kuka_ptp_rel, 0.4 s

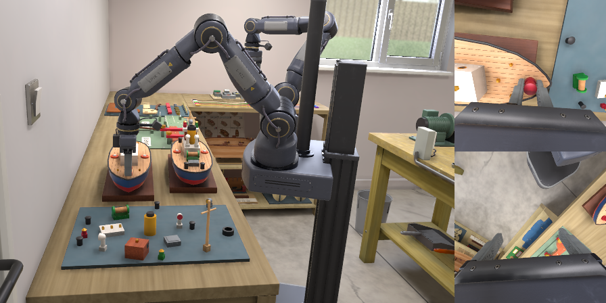R joints -9 -23 -28 108 -29 86 8, 228 -420 325, 0 1 -100, 43 90 1, 110. L joints 7 37 -11 90 -17 49 16, 500 335 100, 0 0 -100, -35 94 0, 22. Torso joints 552. Base. Camera 4 1571 563, 15 -95 -28, -98 -17 6

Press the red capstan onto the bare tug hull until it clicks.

R: PTP_REL {A1 0.01, A2 0.02, A3 -0.04, A4 0.08, A5 -0.01, A6 -0.10, A7 0.01}
L: PTP_REL {A1 0.19, A2 0.26, A3 0.01, A4 0.18, A5 0.02, A6 -0.60, A7 -0.09}
L: GRIP(35.4)
